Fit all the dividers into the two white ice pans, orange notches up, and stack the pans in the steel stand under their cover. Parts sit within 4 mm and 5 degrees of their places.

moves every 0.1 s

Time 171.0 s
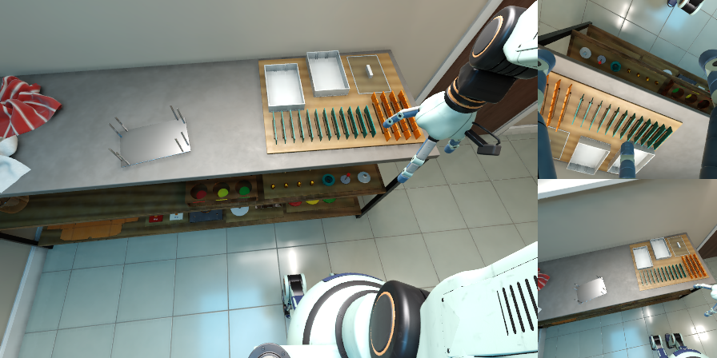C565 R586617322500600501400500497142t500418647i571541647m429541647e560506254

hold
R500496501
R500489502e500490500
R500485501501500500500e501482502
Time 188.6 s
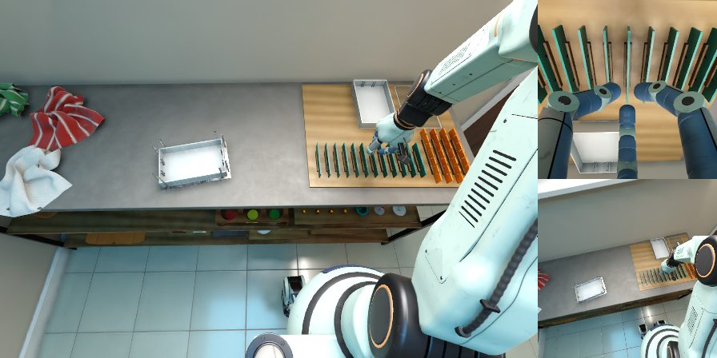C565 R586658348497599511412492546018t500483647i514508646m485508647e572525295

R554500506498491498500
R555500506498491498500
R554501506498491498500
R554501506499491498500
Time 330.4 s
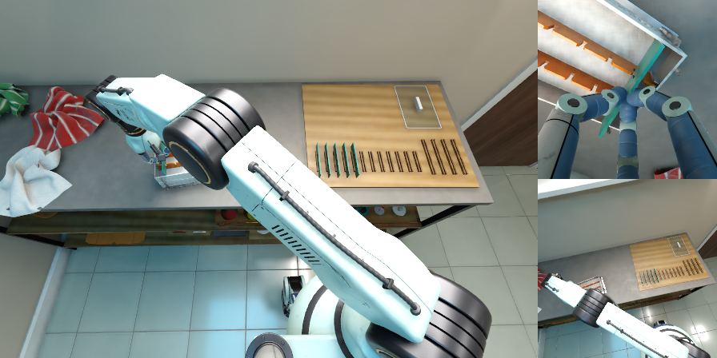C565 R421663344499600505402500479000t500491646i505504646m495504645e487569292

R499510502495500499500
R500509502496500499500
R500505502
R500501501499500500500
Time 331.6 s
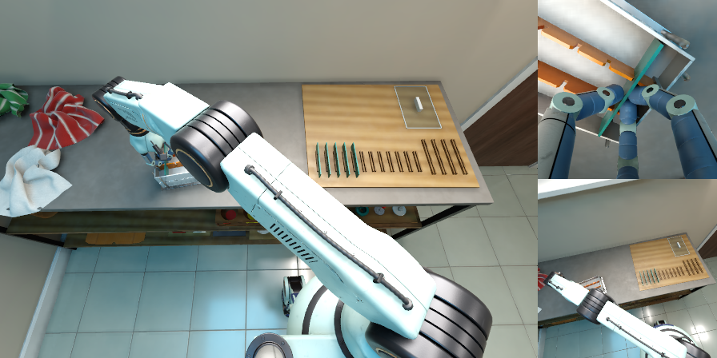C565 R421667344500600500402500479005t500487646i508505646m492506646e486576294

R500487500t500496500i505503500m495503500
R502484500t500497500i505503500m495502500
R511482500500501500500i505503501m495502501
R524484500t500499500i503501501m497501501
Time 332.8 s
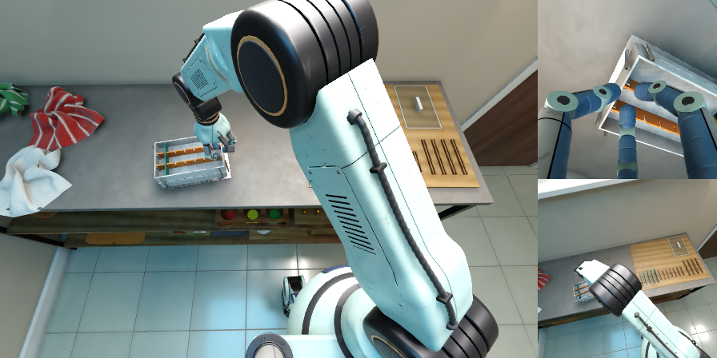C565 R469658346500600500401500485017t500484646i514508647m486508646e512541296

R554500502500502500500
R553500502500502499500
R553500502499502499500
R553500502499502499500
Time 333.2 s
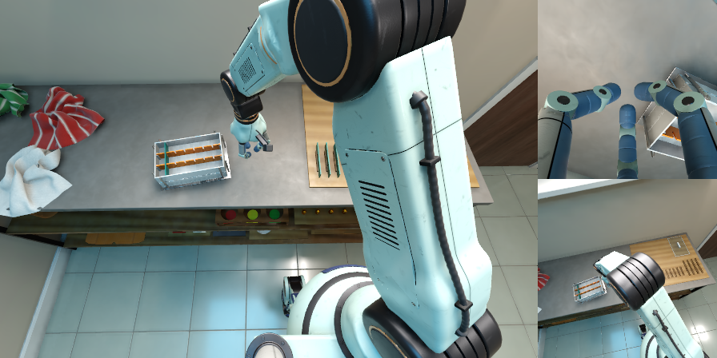C565 R493658347499600500401499488017t500484646i514508647m486508646e524534297

R553500502500502499500
R552499502500502499500
R553499502500502500500
R553500502500502500500
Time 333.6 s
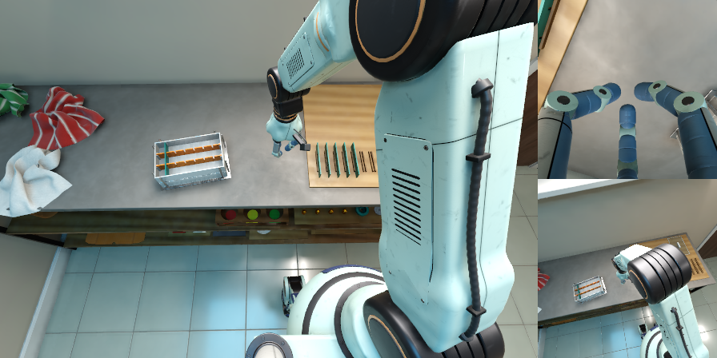C565 R517658349499600500400499491017t500484646i514508647m486508646e536529297

R553500502500502499500
R552500502500502499500
R554500502500502499500
R554500503500502499500
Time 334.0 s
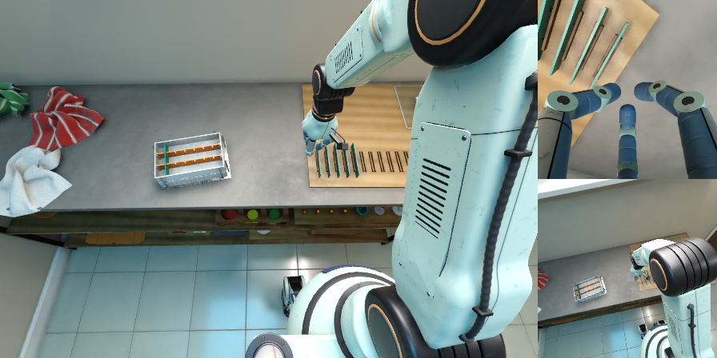C565 R538658349499600500400499494017t500484646i514508647m486508646e548527298

R553500502
R552501502500502499500
R553503503
R551508503500502500500
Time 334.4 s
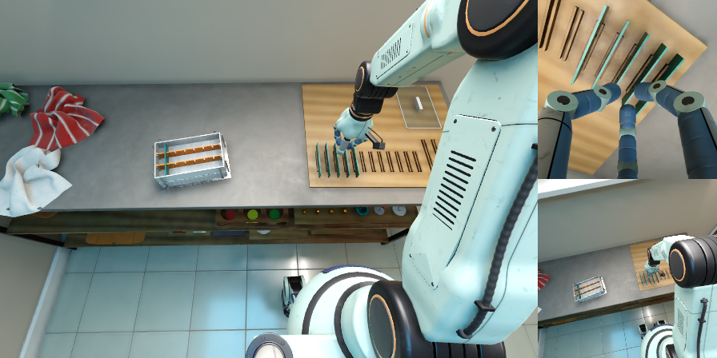C565 R564659351499600500400499497017t500484646i514508647m486508646e559527299

R544519502
R533527501500501499500
R519526501
R506520500
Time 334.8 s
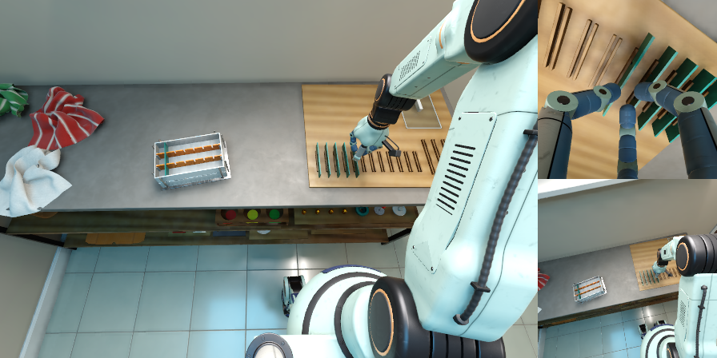C565 R577670351499600500400499498017t500484646i514508647m486508646e567534305

R500510499
R499503500
hold
R500500500
R500501500
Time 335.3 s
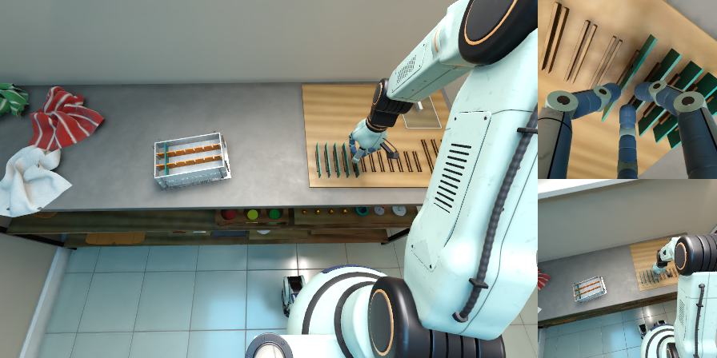C565 R577671351500600500400500498017t500484646i514508647m486508646e567535306

R501506500
R501511499
R501512500
R500511500t500504500i496498500m504497500
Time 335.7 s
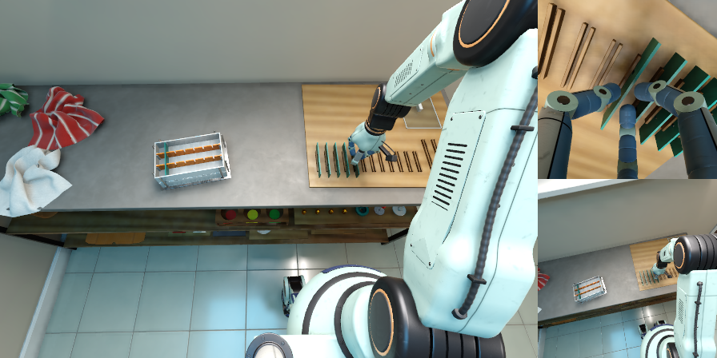C565 R577675351500600500400500498017t500484646i514508647m486508646e568538308

R500507500
R500503500t500504501i496497500m504497500
R500501500t500504501i495497500m505497500
Rt500505500
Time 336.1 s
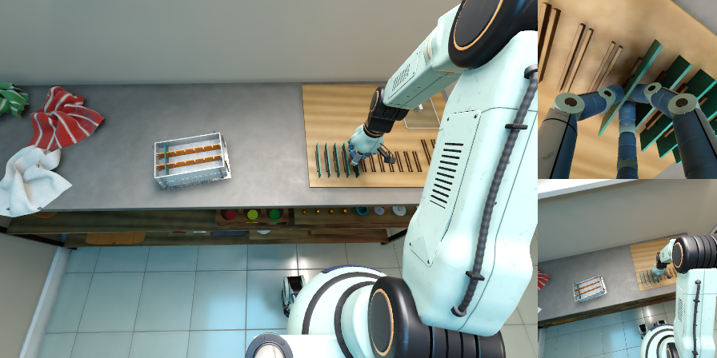C565 R577677351500600500400500498007t500488647i510506647m490506647e568539310

Rt500501500i495497500m501500500
Rt500500499i494496499
Rt500513494i486491491m514491491
R500499500t500524486i475485478m527484479
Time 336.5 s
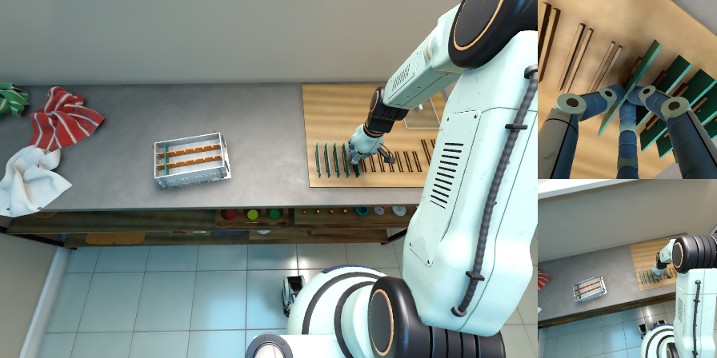C565 R577677351500600500400500498002t500489647i506504647m493505646e568539310

R500493500t500530479i468481467m533480468
R500484500m532481469
R497469500i469481469
R492459499500499500500
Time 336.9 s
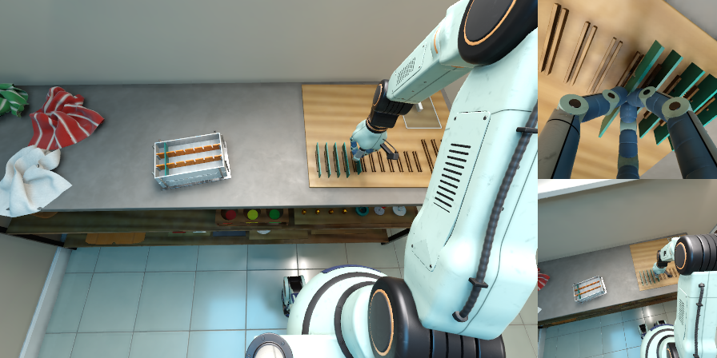C565 R577672351500600500400500498000t500492646i505504646m495504645e567534305

R479459499
R466466499500499500500
R456477499500498500500
R451487498
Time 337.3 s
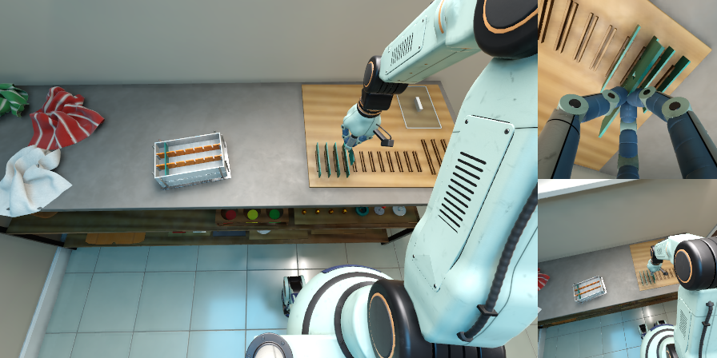C565 R563655351501600501400501496000t500492646i505504646m495505645e559524296

R449494498501498501500
R447498499501498501500
R447500498500498501500
R447500498501498501500
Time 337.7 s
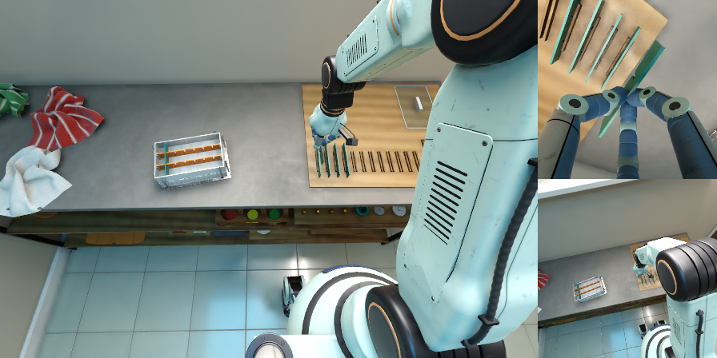C565 R539653350500600502400500493000t500492646i505504646m495505645e549524294

R449500499501498501500
R448500499501498501500
R448500498501498501500
R448500498
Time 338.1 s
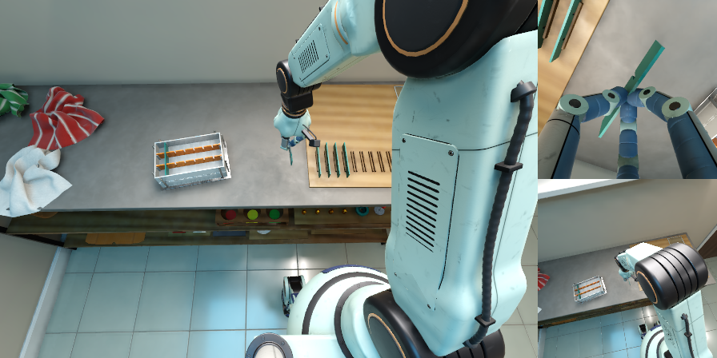C565 R519653349500600503400500491000t500492646i505504646m495505645e538525293

R448500498500498501500
R448500498501497501500
R447501498
R448500498501498500500
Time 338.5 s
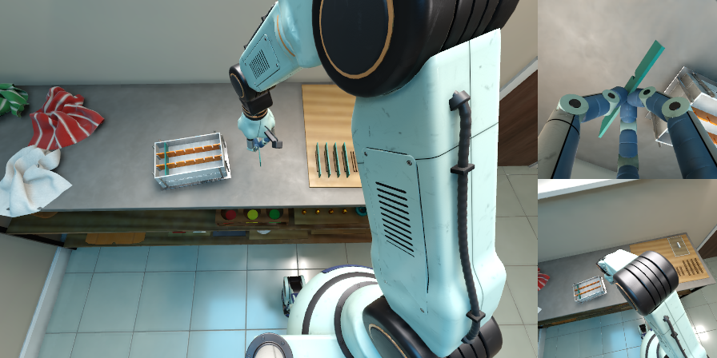C565 R493653348499600504401500487000t500492646i505504646m495505645e527529294

R448500499
R448500499501498501500
R448501498501498501500
R448500498501498501500
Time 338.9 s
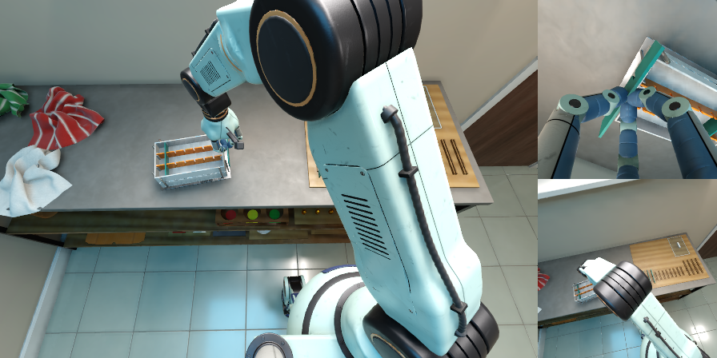C565 R470653347500600506401500485000t500492646i505504646m495505645e515536293

R447500498501498501500
R448500499501498501500
R448500499501498501500
R448501498501498501500t500527481m531480470
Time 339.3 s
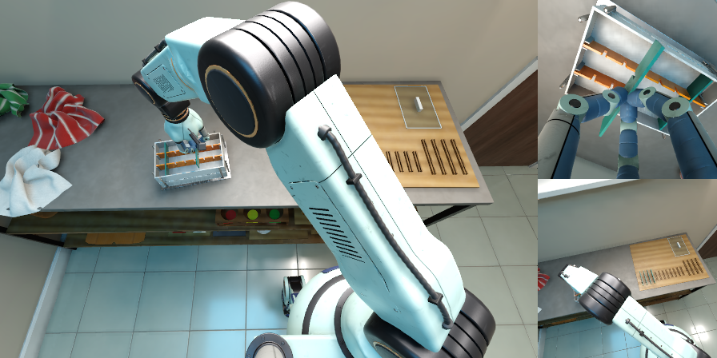C565 R446653346499600507402500482000t500492646i504505646m495505645e503546293

R452504498501498501500
R459508499
R474512499501499501500
R490514500
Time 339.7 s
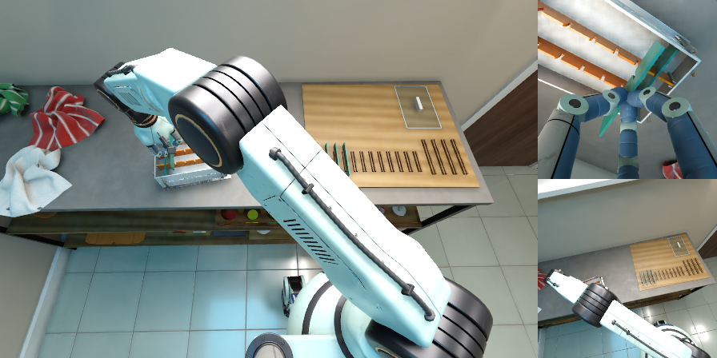C565 R429656345499600507402500480000t500492646i504505646m495505645e493558292

R498509500
R500503500500500500500
hold
hold
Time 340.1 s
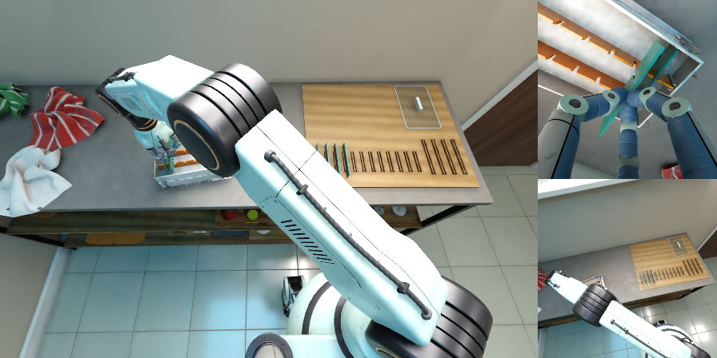C565 R428659345498600508402500479000t500492646i504505646m495505645e492560292

R500501500
R501503499501499500500
R501505499
R500506499
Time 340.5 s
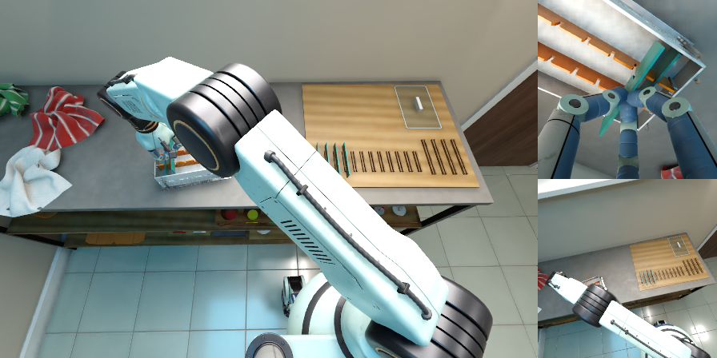C565 R429660345498600508402500479000t500492646i504505646m495505645e492560292

R500506499
R500505499499500500500
R500506500498500500500
R499508501496500499500
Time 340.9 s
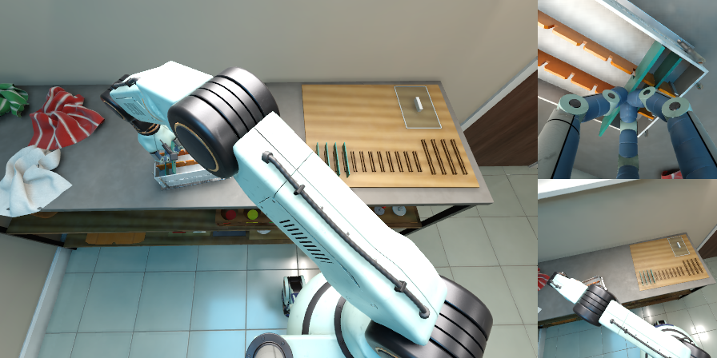C565 R429663345499600506402500479000t500492646i504505646m495505645e491562293

R499509502495500499500
R500509502496500499500
R501506502
R500504501499500500500
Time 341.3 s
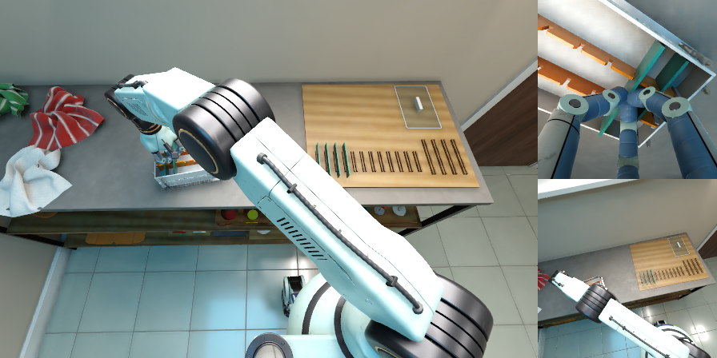C565 R429666345500600501402500478000t500492646i504505646m495505645e490567295

hold
hold
hold
R500502500t500515492i483489487m518489487
R500504500t500499500i499500500m501500500
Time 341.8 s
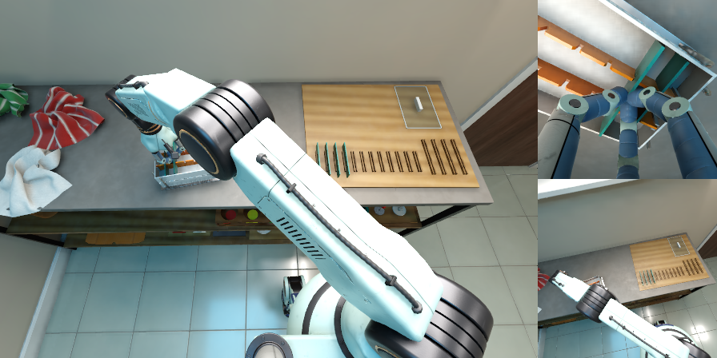C565 R428667345500600501402500478000t500492646i504505646m495505645e490568295

R500504500t500498500i502501500m498501500
Rt500497500i503502500m497502500
R500497500t500495499i506503499m495502499
R500493500t500499500i503501500m498500500
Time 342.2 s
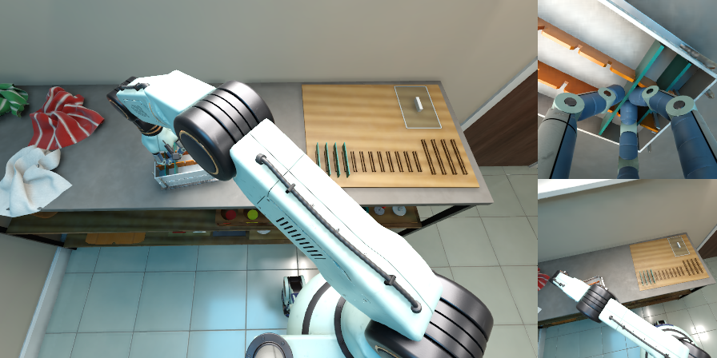C565 R428668345500600501402500479005t500488647i507506646m492507646e490568295

R500488500t500496500i506502500m495502500
R502484500m496501501
R510482500m496501501
R522483501500501500500
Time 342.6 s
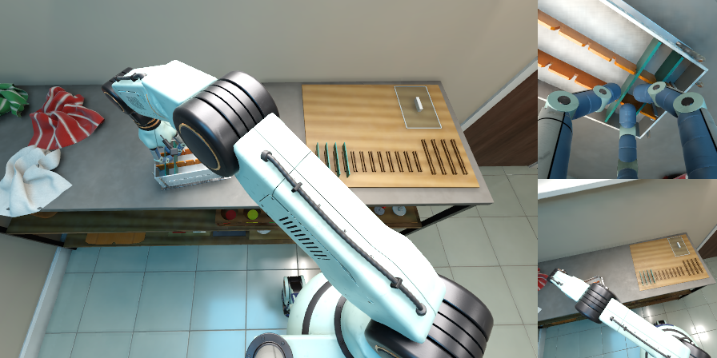C565 R430661345500600501402500479016t500484646i513509646m487508646e492563295

R536489501500502500500
R547496501500502500500i501500500
R552499502499502500500
R553499502499502499500
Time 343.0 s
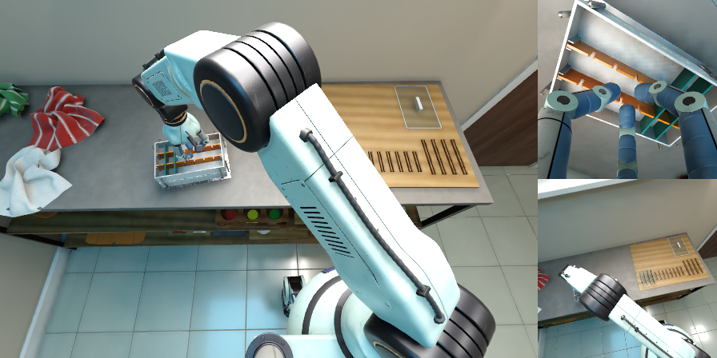C565 R449658346499600501402499482017t500483646i514509646m486508647e503549296

R553500502500502499500
R552500502500502500500
R553499502499503500500
R552499502
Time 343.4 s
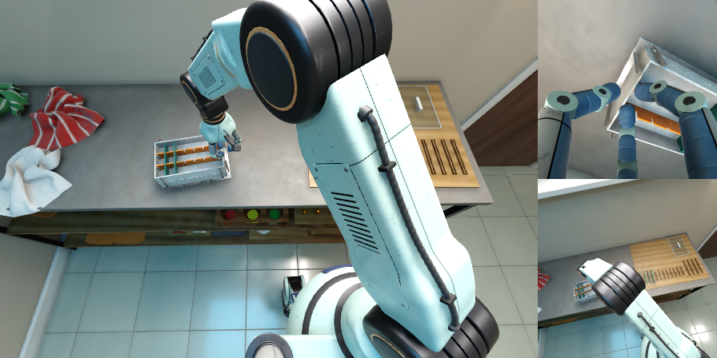C565 R473658347499600501401499485017t500483646i514509646m486508647e515538296

R552500502500502499500
R552500502500502499500
R552500502499502499500
R552500502499503499500
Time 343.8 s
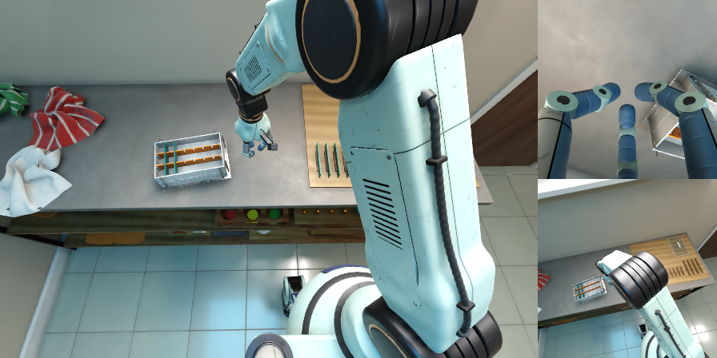C565 R496658348499600500401499488017t500483646i515509646m486508647e527532297

R553500502
R552500502500502499500
R552500501500502499500
R552500501500502500500
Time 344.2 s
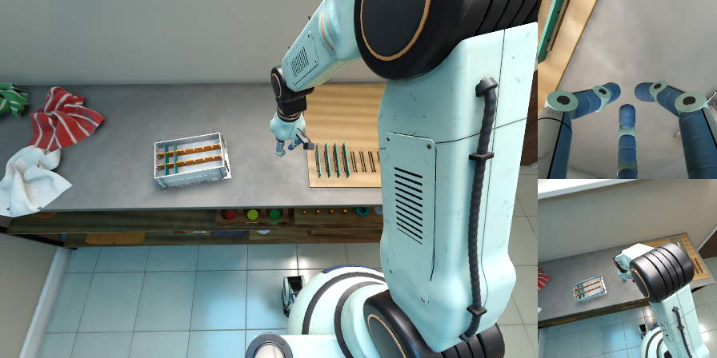C565 R519658349500600500400500491017t500483646i515509646m486508647e539528297

R553500502500503500500
R553500502500503499500
R552500502500502499500
R552501502500502499500
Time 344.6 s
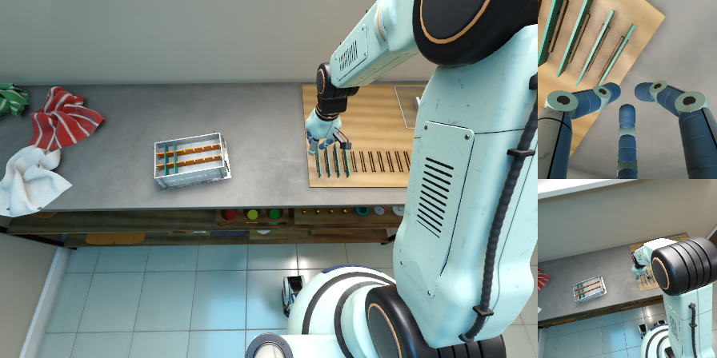C565 R543658350499600500400499495017t500483646i515509646m486508647e550527298

R551503502499502499500
R549508502499502499500
R542519502500502499500
R532528501
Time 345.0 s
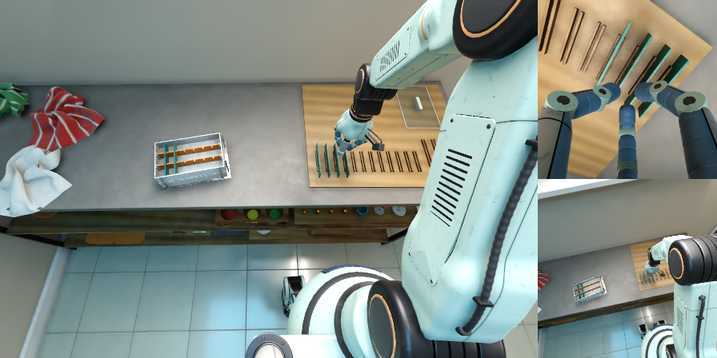C565 R564662351500600500400500498017t500483646i515509646m486508647e560529301

R517527500500501500500
R505519500
R501510500
hold
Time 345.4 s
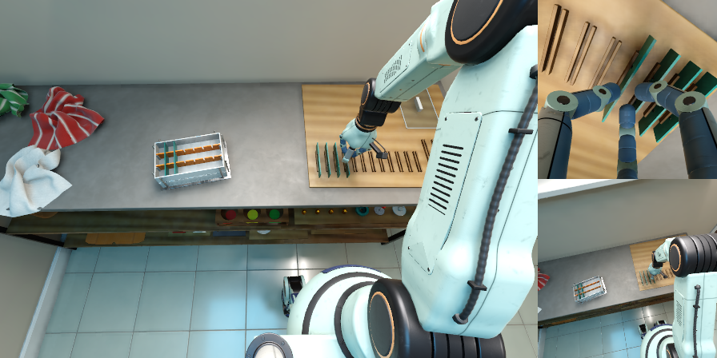C565 R569671351499600499400499499017t500483646i515509646m486508647e563535306

hold
R500505500
R500511500501499499500
R500513500
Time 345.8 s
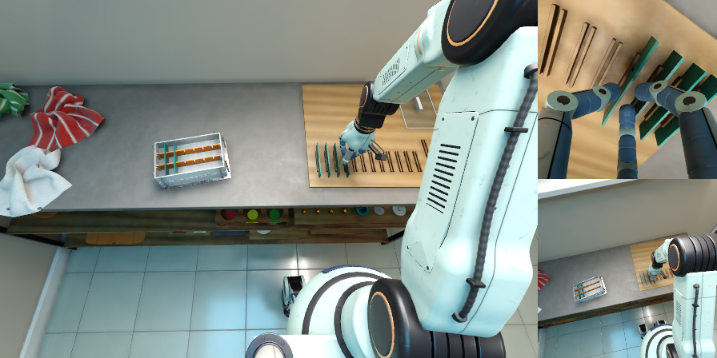C565 R569674351500600500400500499017t500483646i515509646m486508647e563536308

R499512500t500504500i497498500m504498500
R500508500
Rt500505500i497498500m505497500
Rt500505500i497498500m505497500
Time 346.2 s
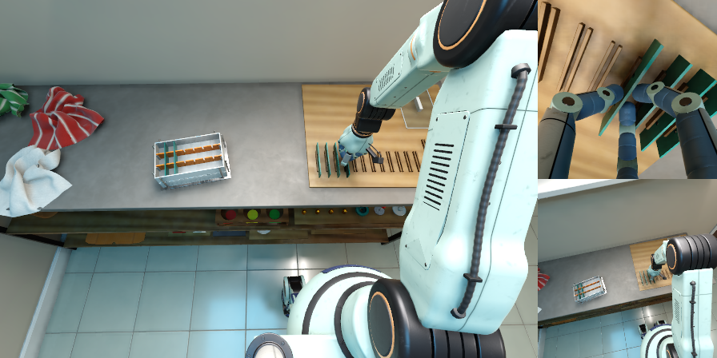C565 R569677351500600500400500498011t500487646i512507646m489507647e563538309

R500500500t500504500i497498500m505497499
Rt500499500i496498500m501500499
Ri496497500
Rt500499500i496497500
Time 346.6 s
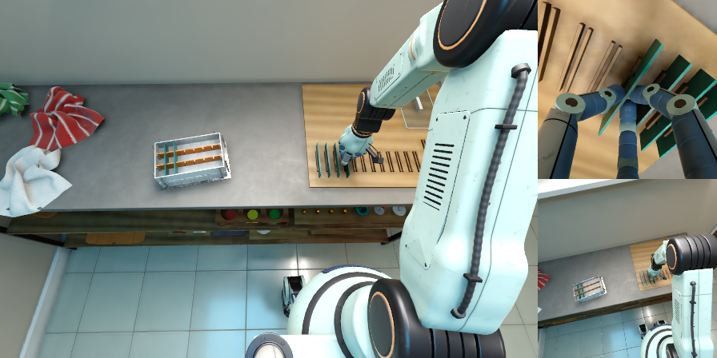C565 R569677351500600500400500498006t500488647i509506647m492506647e563538310

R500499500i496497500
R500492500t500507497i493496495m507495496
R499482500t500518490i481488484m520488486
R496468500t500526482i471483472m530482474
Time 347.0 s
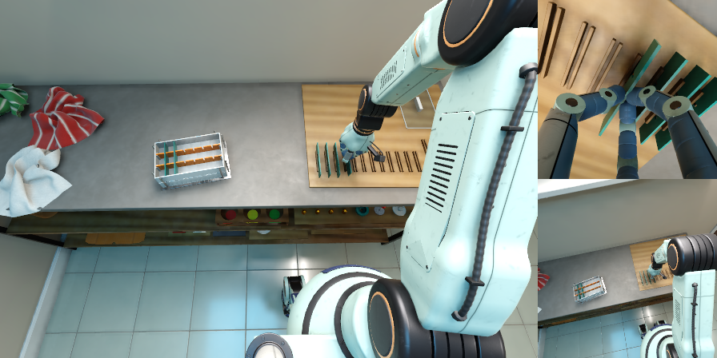C565 R569673351500600501400500498000t500489646i505503645m494504645e563536307

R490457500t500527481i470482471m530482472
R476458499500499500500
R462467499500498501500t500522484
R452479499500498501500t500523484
